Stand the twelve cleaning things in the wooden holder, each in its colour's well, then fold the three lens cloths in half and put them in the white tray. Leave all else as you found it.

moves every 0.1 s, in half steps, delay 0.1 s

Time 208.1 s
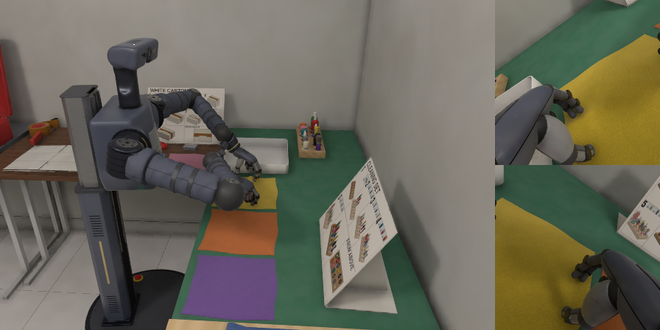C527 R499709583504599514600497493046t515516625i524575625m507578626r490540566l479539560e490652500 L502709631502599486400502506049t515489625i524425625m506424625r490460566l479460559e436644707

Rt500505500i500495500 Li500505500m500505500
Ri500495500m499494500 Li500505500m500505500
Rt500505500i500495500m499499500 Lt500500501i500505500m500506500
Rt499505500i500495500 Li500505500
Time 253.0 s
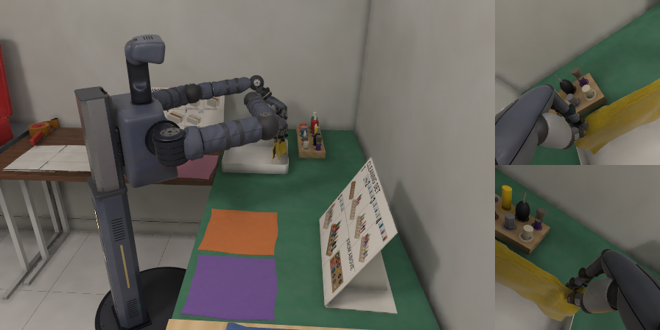C527 R535676658504599513600497493000t514537626i525549625m507553626r490543556l478542550e519628573 L538676706503599486400504507000t513459624i522455624m506447626r490457556l478458551e436637703

R509522499 L507522503
R504522499 L503522505
R500520500 L501522504
R492520498 L492522503502500499500
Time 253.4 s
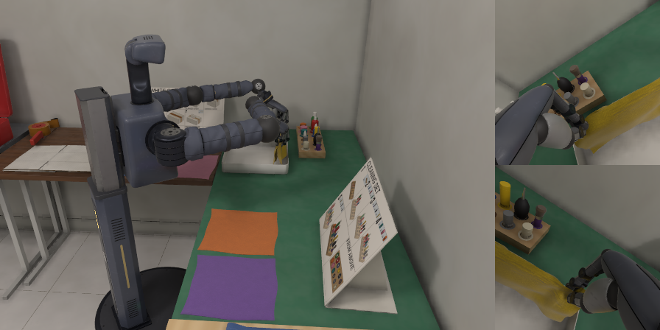C527 R537680658505599513600496493000t514537626i525549625m507553626r490543556l478542550e519630573 L540680706502599486400503507000t513459624i522455624m506447626r490457556l478458551e438639701

R483520499502498499500 L482520502501500497500
R472518502501500497500 L470516506
R465514502501500497500 L463512506501498497500
R461510502501500497500 L458510506
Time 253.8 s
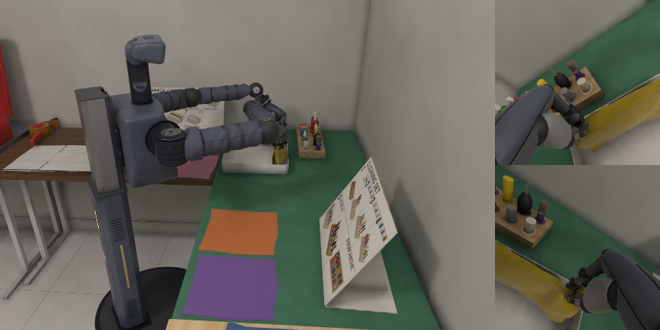C527 R534684658506599514600495493000t514537626i525549625m507553626r490543556l478542550e519632574 L537684706504599486400505507000t513459624i522455624m506447626r490457556l478458551e433642704

R460508501 L458510506501500497500
R460508501499498498500 L460508505
R461510502498498497500 L457510504499500498500
R461514502 L458512506499500496500e451500523
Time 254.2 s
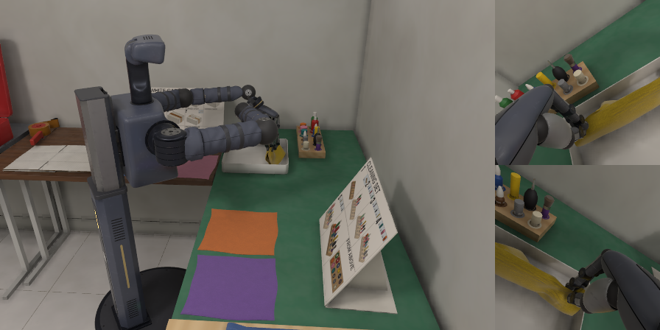C527 R526686659507599514600494493000t514537626i526550626m507553626r490543556l478542550e517633576 L529687707505599486400506507000t513459624i522455624m506447626r490457556l478458551e424644709

R461516502501500497500 L460516505499500496500e453504519
R462520501499500496500 L462518504499500496500
R464524500499500496500 L464524504
R467526501 L466526506499498496500
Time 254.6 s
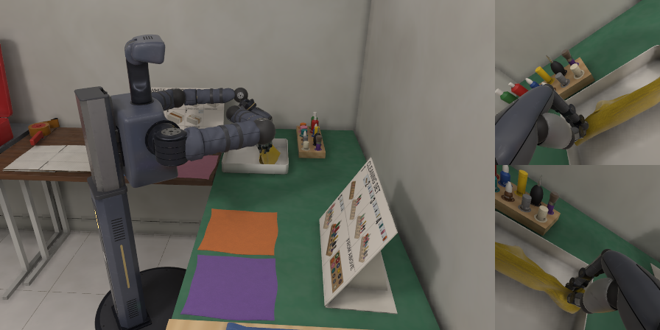C527 R518690660510599513599491493000t514537626i526549626m507553626r490543556l478542550e515635580 L521690707508599486401509507000t513459624i522455624m506447626r490457556l478458551e414646713

R469526501499498496500 L467526505
R471526500 L469526504499500496500
R471526500499500496500 L472526502
R474526501 L473526503499500498500
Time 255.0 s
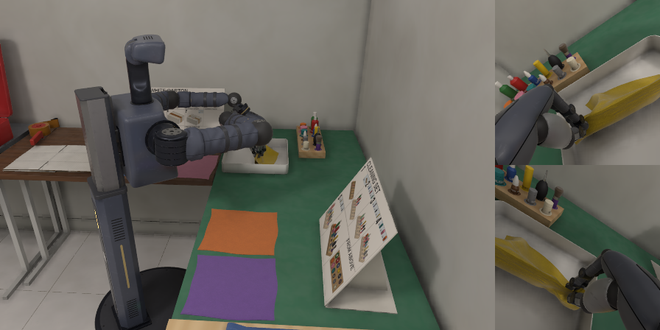C527 R512695660513598513599488493000t514537626i526549626m507553626r490543556l478542550e513638583 L515695708511598486401512507000t513459624i522455624m506447626r490457556l478458551e406648715

R475526502501500497500 L476524504501500497500
R477524501499498498500e491526508 L476522504501500497500
R478520500499498498500e492532506 L478518503
R480516499e492532503 L478516503499500498500
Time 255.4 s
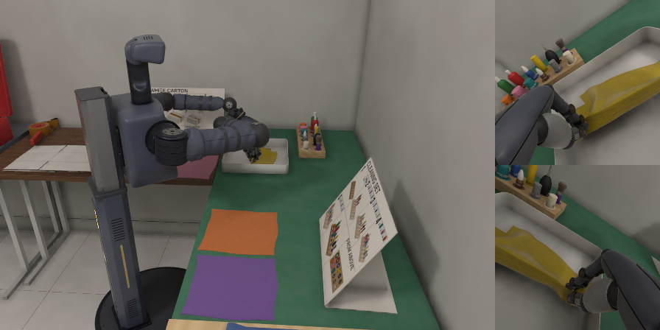C527 R507700660515598513599486493000t514537626i525549625m507554626r490543556l478542550e511642586 L510700708513598486401514507000t513459624i522455624m506447626r490457556l478458551e401651715

R481516501e492526503 L481514501
R484514501501500497500e492518506 L484512501
R487510499 L487510502
R492506498 L491506501501500497500
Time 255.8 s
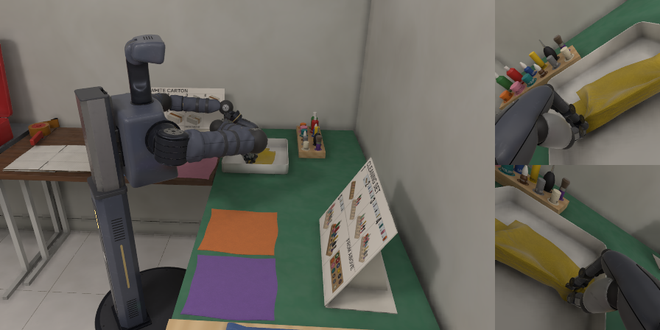C527 R503703661516598513599484493000t514537626i525549625m507554626r490543556l478542550e509647587 L506703709514598485401515507000t513459624i522455624m506447626r490457556l478458551e397651716

hold
hold
hold
hold
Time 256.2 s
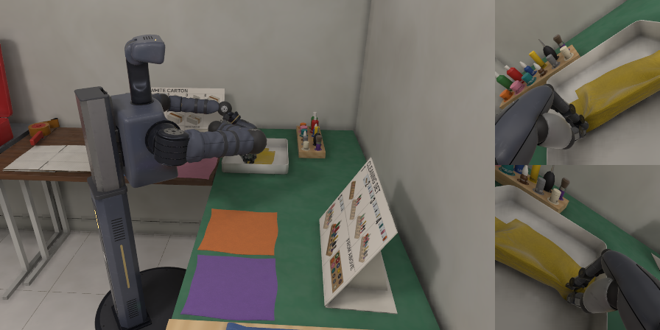C527 R502704661517598513598484493000t514537626i526549625m507554626r490543556l478542550e508648587 L505704709515598485402516507000t513459624i522455624m506447626r490457556l478458551e396652716

hold
Lt501505500
Lt501507500
Lt500507500
Rt502522493i496492497m498489495 Lt501509500
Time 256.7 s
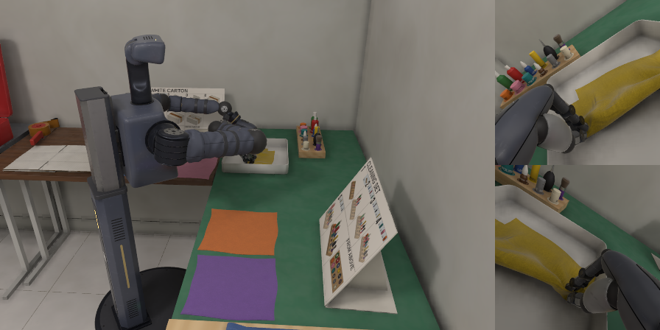C527 R502704661517598513598484493000t514537626i525549625m507554627r490543556l478542550e508648587 L505704709515598486402516507000t512466625i521458622m505454622r490457556l478458551e396652716

Rt502516495i497494498m498492496 Lt500510501
Rt502515496i498495498m499493497 Lt500511500i500502499
Rl500500501 Lt499511500
Ri498495498 Lt499510500
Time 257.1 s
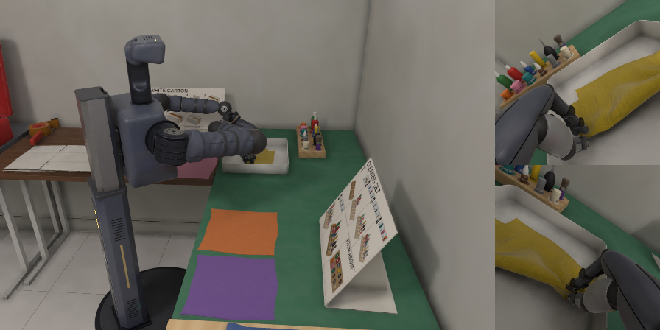C527 R502704661517598513598484493000t514537626i524549625m507554627r490543556l478542550e509648587 L505704709515598485402516507003t512477625i520462621m505456621r490457556l478458551e395652716

Rr500500501
hold
Rl501500500
hold
L502498499
L507488496506500501500
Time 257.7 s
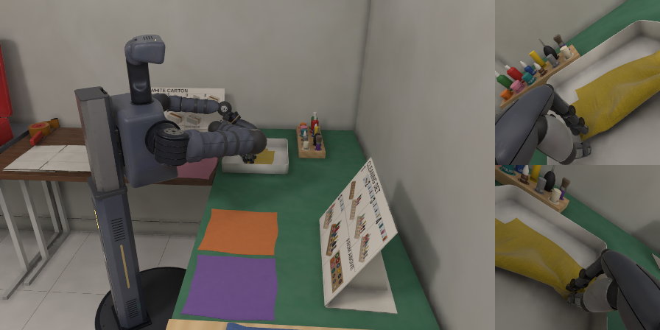C527 R502704661517598513598484493000t514537626i524548625m507554627r490543557l478542551e509648587 L505704709515598485402516507011t511485625i521462621m505456621r490457556l478458551e395652716

L514478493513500498500
L526470488517500496500
L537472483517502496500
L551480483512502499500
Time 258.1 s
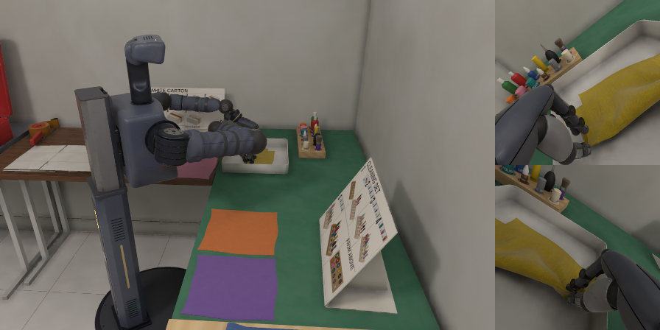C527 R502704661517598513598484493000t514537626i524548625m507554627r490543557l478542551e509648587 L508700708516598493402517508011t511485625i521462621m505456621r490457556l478458551e398650716

L559494485504500499500e557496488
L562498485
L560500486
L560498486
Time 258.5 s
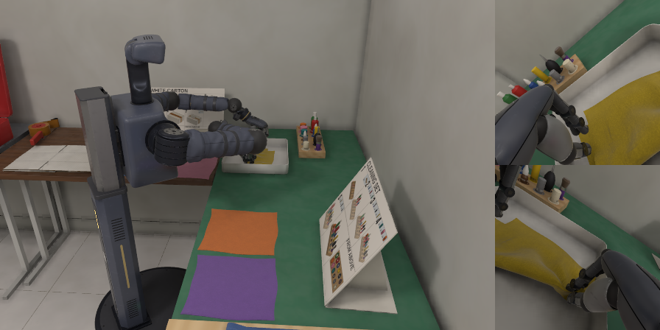C527 R502704661517598513598484493000t514537626i524548625m507554627r490543557l478542551e509648587 L520698705517599498402517510011t511485625i521462621m505456621r490457556l478458551e409649714

L560502486
L558508486
L553516486
L537528490
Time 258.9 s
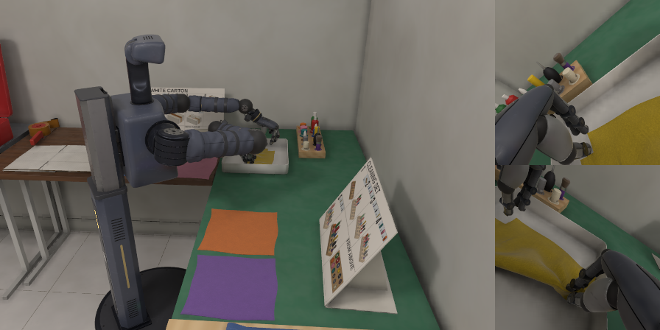C527 R502704661517598513598484493000t514537626i524548625m507554627r490543557l478542551e509648587 L533699702516599497402517510011t511485625i521462621m505456621r490457556l478458551e422651708

L520538494
L508534497
L504522499
L502510499
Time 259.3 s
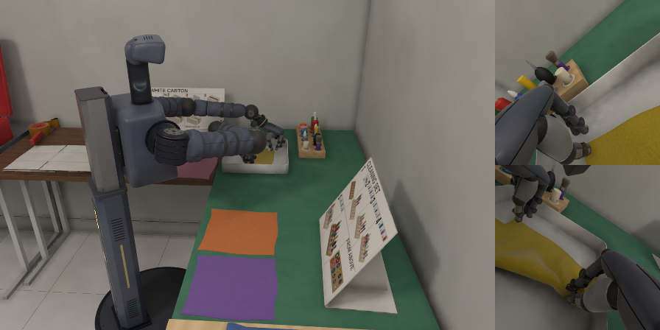C527 R502704661517598513598484493000t514537626i524548625m507554627r490543557l478542551e509648587 L538705700517599497402517510011t511485625i521462621m505456621r490457556l478458551e428654704

hold
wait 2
L500502500
L498504501
L498504504
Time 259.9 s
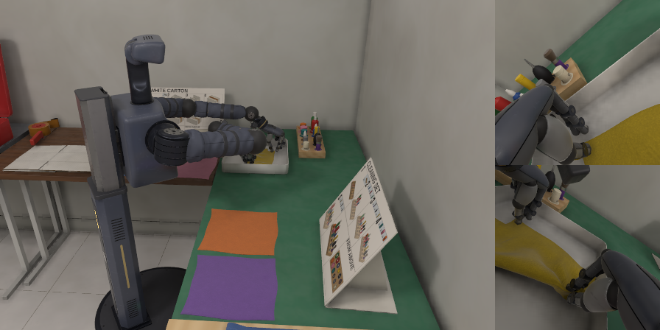C527 R502704661517598513598484493000t514537626i524548625m507554627r490543557l478542551e509648587 L539707700517599498402517510011t511485625i521462621m505456621r490457556l478458551e428655704

L496504508
L492504513
L488502515
L487502516t499504500
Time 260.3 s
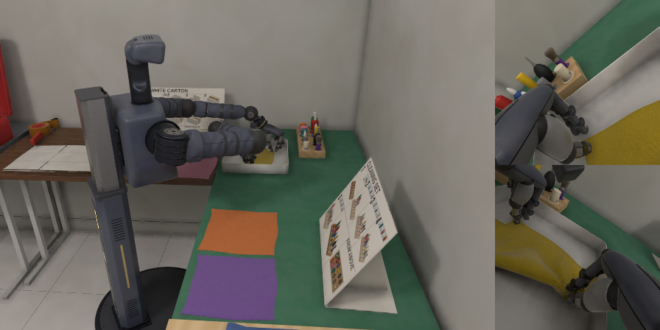C527 R502704660517598513598484493000t514537626i524548625m507554627r490543557l478542551e509648587 L538707702517599498402517510009t512483625i521462621m505456621r490457556l478458551e428655704

L488502518t499507500
L489502517t499509500
L489502517t500509500
L488502515t500509500
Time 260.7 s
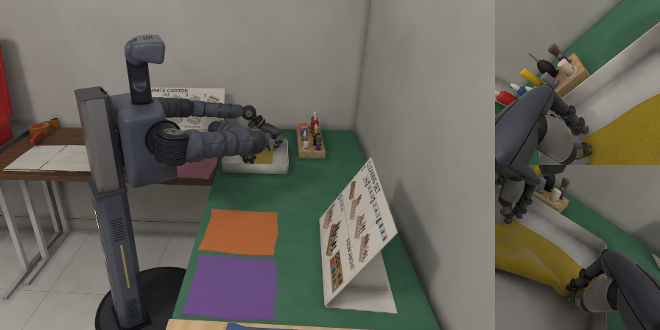C527 R502704660517598513598484493000t514537626i524548625m507554627r490543557l478542551e509648587 L536707705517599498402517510012t513487625i521462621m505456621r490457556l478458551e425655705

L490504514t500508499e493494507
L492504510t498501500
L494504509t497498500
Lt497497500
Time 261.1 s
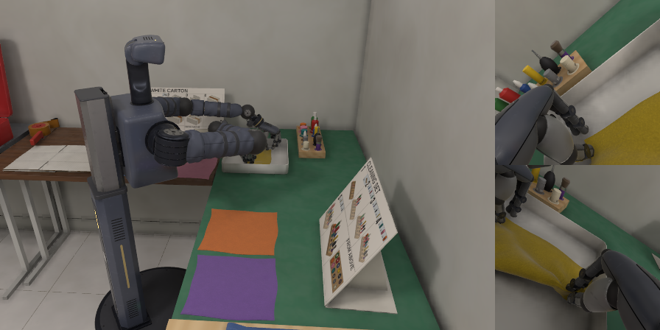C527 R502704660517598513598484493000t514537626i524549625m507554627r490543557l478542551e509648587 L534707707517599498402517510014t514488625i521462621m505456621r490457556l478458551e424654707

hold
Lt497499499
hold
Lt497499500
Lt497499500
L499498503t502483499i503486504m501479504r500502507l501502506
L501490502t502486499i503470505m501478504
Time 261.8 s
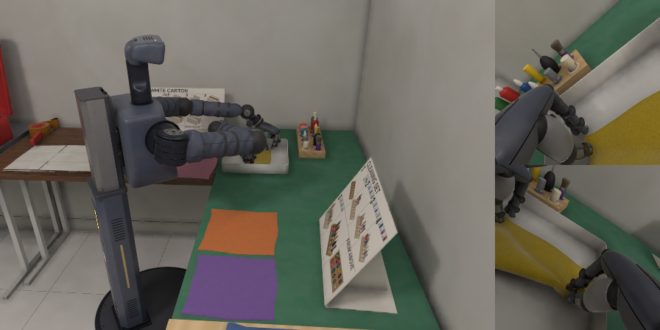C527 R502704660517598513598484493000t514537626i524549625m507554627r490543557l478542551e509648587 L533707707517599498402517509012t513486625i521462621m505456621r490457556l478458551e423654707

L499480498500500500500t503488499m501480503
L492474496499500503500t501500500m500490501
L485476496500500507500t500503501i500493500r500500502l500500502
L479484494499498510500t499504500r500500502
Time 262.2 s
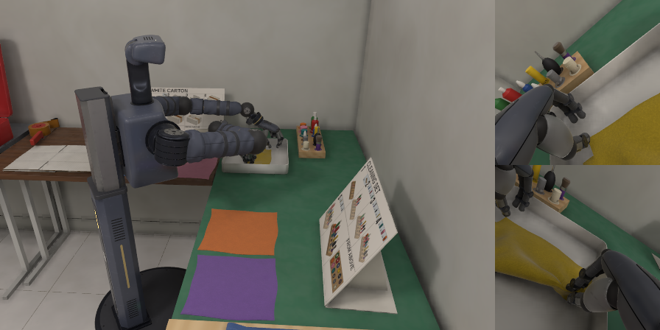C527 R502704661517598513598484493000t514537626i524549625m507554627r490543557l478542551e509648587 L533704707516599498402516509024t516472624i524433626m506433625r490459563l479460557e423653708

L474492493498498511500m500499500r500500502l500500502
L471496493496498512500t500501500
L472496494497498514500r500501501l500501501
L477496494498498511500
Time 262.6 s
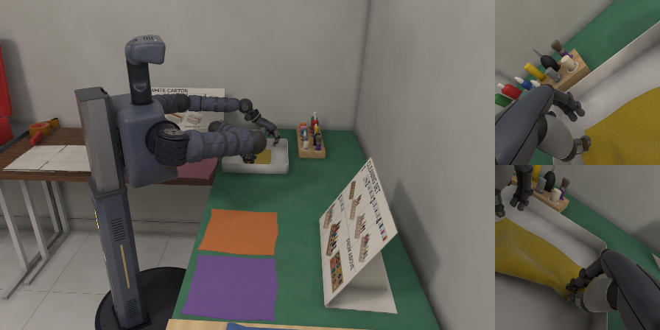C527 R502704661517598513598484493000t514537626i524549625m507554627r490543557l478542551e509648587 L527702706508600496401508508031t515476624i524430626m506430625r490459565l478460559e420650710

L482496495498500508500
Ll501500500
hold
hold
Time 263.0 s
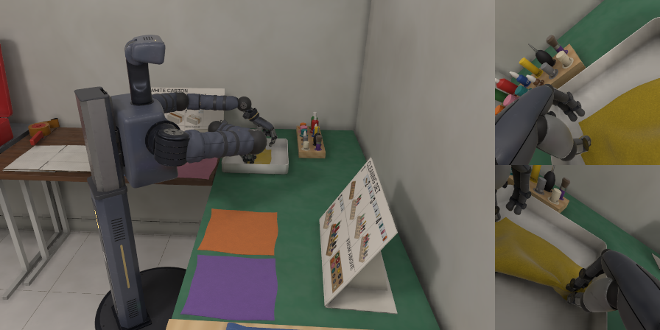C527 R502704661517598513598484493000t514537626i524549625m507554627r490543557l478542551e509648587 L523701705502600495400502507031t515476625i524430626m506430625r490460566l478461560e419649710

L499510498501500502500
L498522497499498503500
L498528497499498503500
L499528498499500503500
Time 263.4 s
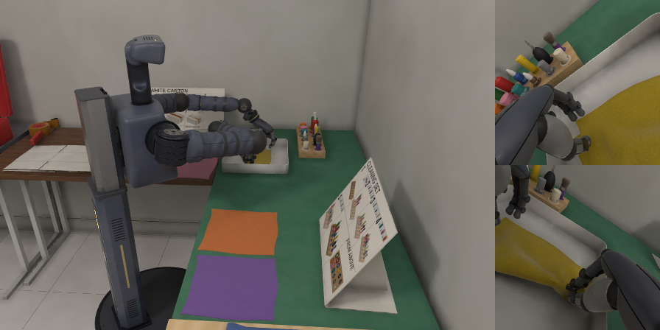C527 R502704661517598513598484493000t514537626i524549625m507554627r490543557l478542551e509648587 L523704705500600495400501507031t515476625i524430626m506430625r490460566l479461560e419649710

L499524498499500503500
L501518497
L501510497
hold
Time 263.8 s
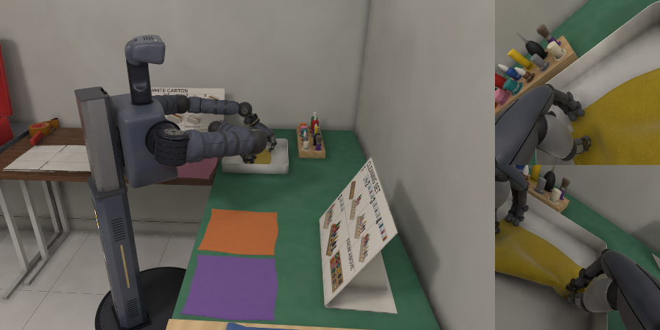C527 R502704661517598513598484493000t514537626i524549625m507554627r490543557l478542551e509648587 L523708704499600495400499506031t515477625i524430626m506430625r490460566l479461560e420652709

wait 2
L497504499t501494500i500506500m500505500
L494504499
L493504500i500506500m500505500
L493504500t500494500i500506500m500505500
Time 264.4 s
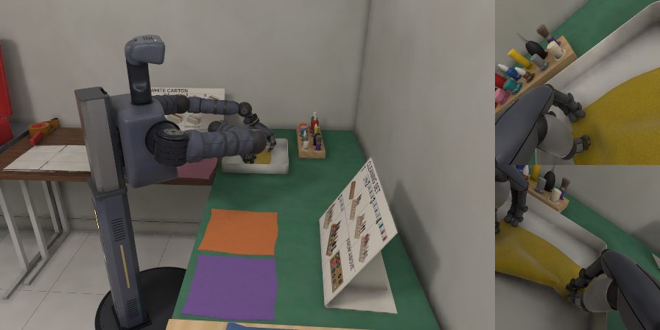C527 R502704661517598513598484493000t514537626i524549625m507554627r490543557l478542551e509648587 L522708704499600495400499506025t515474625i524435626m506434625r490460566l479461560e420652709

L494504499t500495500i500506500m500505500
L493504500t500495500i500507500m500505500
L493504500t501493500i500507500m500505500
L493504500t501493499i500508499m500505500
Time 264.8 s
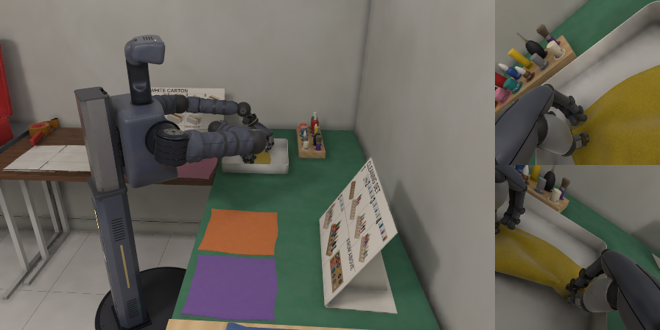C527 R502704661517598513598484493000t514537626i524549625m507554627r490543557l478542551e509648587 L521708704499600495400499506015t514470625i524440626m506439625r490460566l479461560e418652710

L491504501t501493500i499509499m500506500
L491506501t501493499i499509498m500506499
L491506501t500494500m500507499
L489506502t500493500m500502499
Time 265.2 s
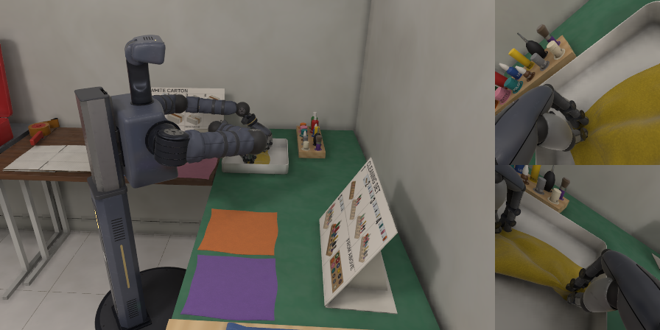C527 R502704660517598513598484493000t514537626i524549625m507554627r490543557l478542551e509648587 L520708704499600495400500507003t515463625i525447626m506443626r490460566l479461560e417652710

L492506503t500493499
Lt500492499
Lt500493497m500507497
Lt501488495i498504498m499510496r500500498l500500498
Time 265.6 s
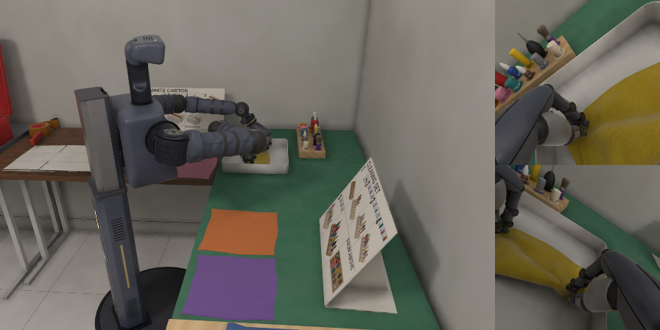C527 R502704660517598513598484493000t514537626i524549625m507554627r490543557l478542551e509648587 L519708704500600495400500507000t515459626i524452625m506441627r490460566l479461560e416652711

Lt501480492i497509496m499515494r500500497
Lt501480493m499515494r500500497l501500497
Lr500500497
Lr500500497l501499497
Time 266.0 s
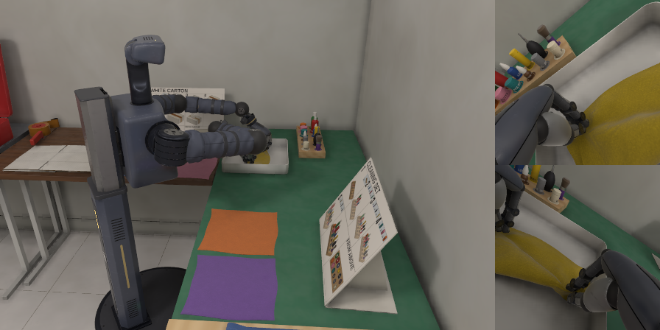C527 R502704660517598513598484493000t514537626i524549625m507554627r490543557l478542551e509648587 L519708704500600495400500507000t515456624i524452625m507443627r490460563l479461558e416651711

Lr500500497
Lr500500497l500500498
L495506503r500499497l500500498
L492498503499500503500l500500498
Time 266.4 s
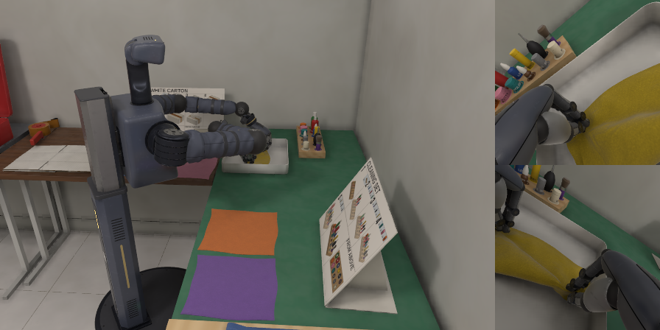C527 R502704660517598513598484493000t514537626i524549625m507554627r490543557l478542551e509648587 L519708704500600495400500507000t515454624i525452625m507443627r490460560l479460554e416651711

L489488505497500502500r500499498l500499498e492488506
L487476506494500499500r500499498e487484509
L486466504494500499500l500499499
L483464504494500499500r499499499l500499499
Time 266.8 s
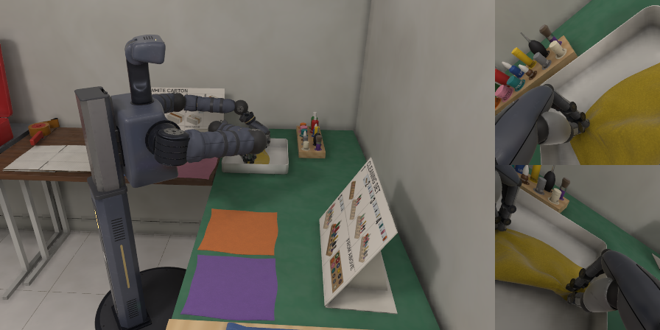C527 R502704661517598513598484493000t514537626i524549625m507554627r490543557l478542551e509648587 L517705705499600493400500507000t514454624i525453625m507445627r490459557l479460552e415650712

L479466504r499498499
L476472504
L474472505498500501500
L473474503
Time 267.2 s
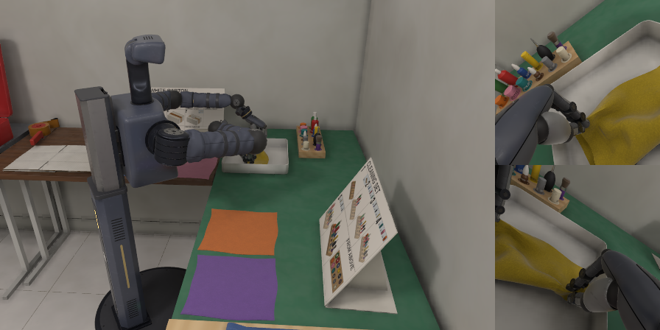C527 R502704661517598513598484493000t514537626i524549625m507554627r490543557l478542551e509648587 L513698706500600490400501507000t514454624i525453625m507445627r490457556l478459551e410647714

L473474503
L479478504
L485484503
L491492501
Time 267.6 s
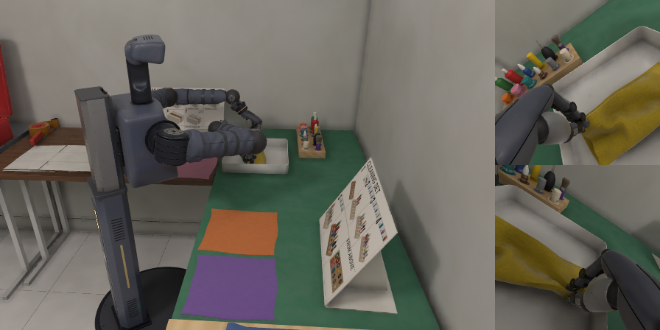C527 R502704661517598513598484493000t514537626i524549625m507554627r490543557l478542551e509648587 L508693707500599490400500506000t514454624i525453625m507445627r490457556l478459551e405645716

hold
hold
hold
hold
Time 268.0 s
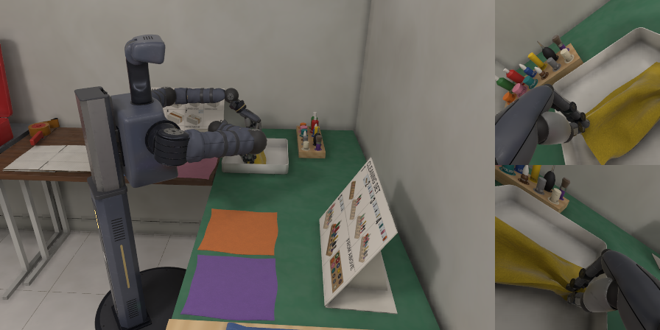C527 R502704661517598513598484493000t514537626i524549625m507554627r490543557l478542551e509648587 L507692707499599490400500507000t514454624i525453625m507445627r490457556l478459551e404644716

hold
Rt501509497
Rt501497499
hold
Rt501497499m499494497
Rt501494499
Rt500493500
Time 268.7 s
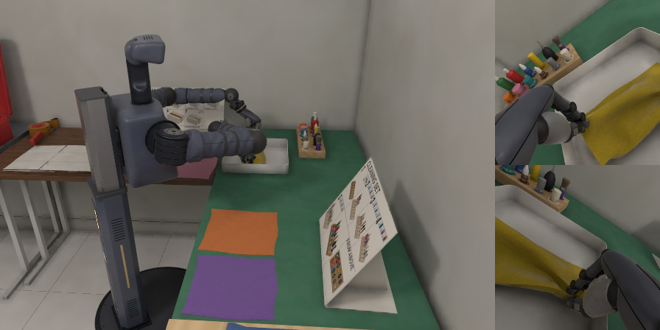C527 R502704661517598513598484493001t513531626i523544624m506548625r490543557l478542551e509648587 L507692707499599490400500507000t514454624i525453625m507445627r490457556l478459551e404644716

Rt500491500
Rt499490500
Rt499490499
hold
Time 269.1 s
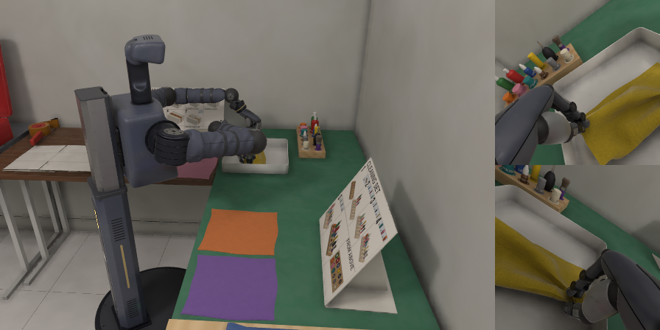C527 R502704661517598513598484493008t513521625i522542623m506546623r490543557l478542551e509648587 L507692707499599490400500507000t514454624i525453625m507445627r490457556l478459551e404644716

hold
hold
Rm500504500
hold
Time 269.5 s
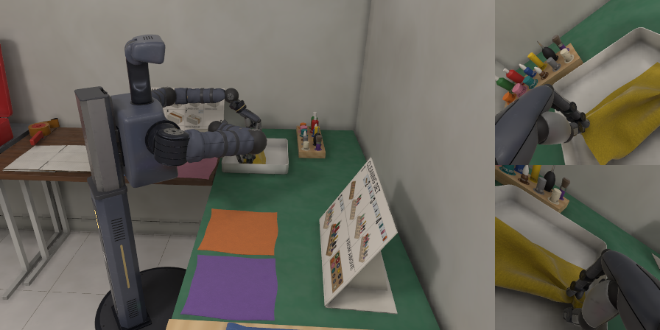C527 R502704661517598513598484493015t512514624i522542623m506546623r490543557l478542551e509648587 L507692707499599490400500507000t514454624i525453625m507445627r490457556l478459551e404644716

Rt500501500
Rm499504500
Rm499504500
Rm499504500
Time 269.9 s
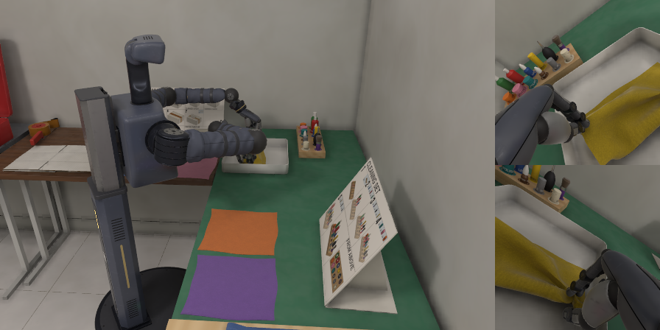C527 R502704661517598513598484493017t512515624i522542623m505551623r490543557l478542551e509648587 L507692707499599490400500507000t514454624i525453625m507445627r490457556l478459551e404644716

Rm499504500
Rm500504500
Rm500504500
Rm500504500
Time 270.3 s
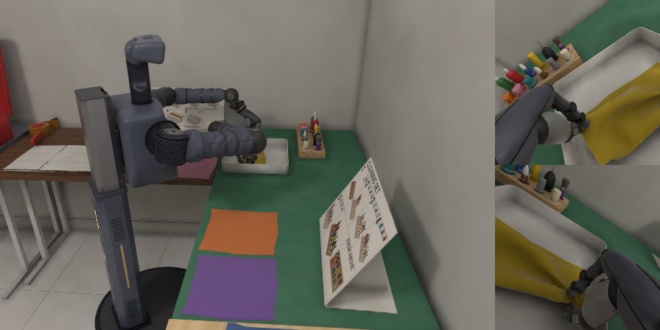C527 R502704661517598513598484493019t512515624i522542623m505556623r490543557l478542551e509648587 L507692707499599490400500507000t514454624i525453625m507445627r490457556l478459551e404644716

Rm500504500
Rm500505501
Rm500505501
R502492499m500505501
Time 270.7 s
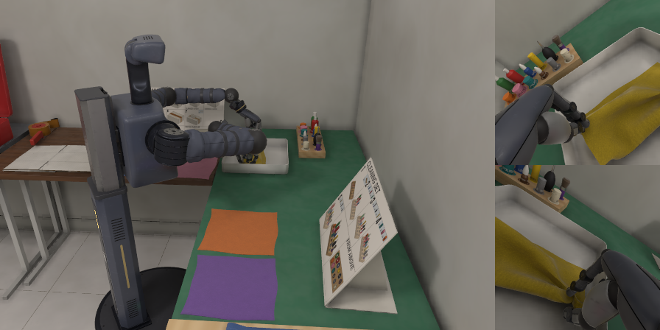C527 R502704661517598513598484493022t512515624i522542623m505562624r490543557l478542551e509648587 L507692707499599490400500507000t514454624i525453625m507445627r490457556l478459551e404644716

R505486497m500505501
R508482497m500505501
R508482497t500501500m500505501
R505482497m500505501
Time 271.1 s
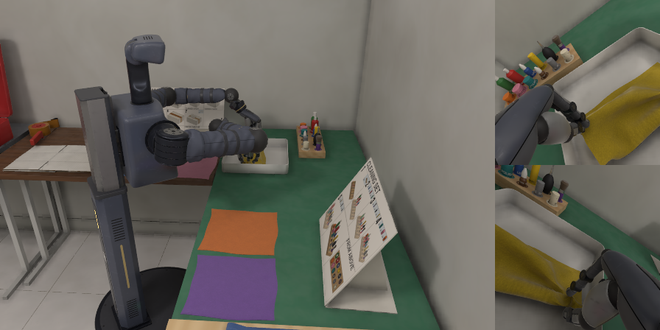C527 R503701660517598513598484493025t512515624i522542623m505568625r490543557l478542551e509646587 L507692707499599490400500507000t514454624i525453625m507445627r490457556l478459551e404644716

R505484497m500505500e504480499
Rm500505500e503484501
Rm500505500
R499500498m499504500
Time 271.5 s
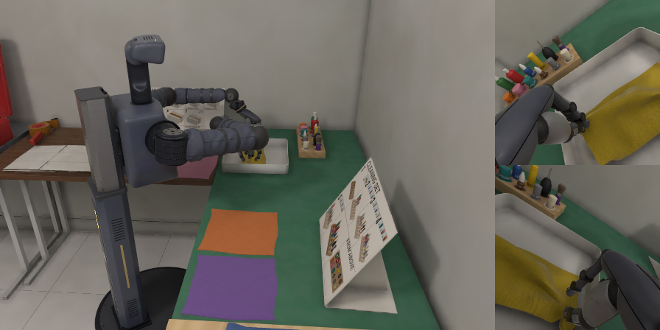C527 R504699660517598513598484493027t512516624i522542623m504574625r490543557l478542551e510643586 L507692707499599490400500507000t514454624i525453625m507445627r490457556l478459551e404644716

hold
R500498500m500501500 L499500498
R501492497e503488498 L488498496
R498486494e505480497 L477498494
